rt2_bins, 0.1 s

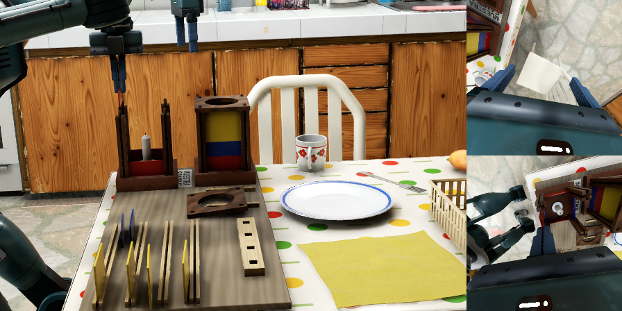R 339 105 228, 0 -5 -100, 100 3 0, 1. L 487 371 279, 1 0 -100, -26 97 0, 110. Base. Camera 515 -1469 532, 4 96 -29, 100 -5 -3

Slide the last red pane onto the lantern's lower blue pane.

0 128 127 126 128 128 128 254 128 128 128 128 128 128 0 128 128 128
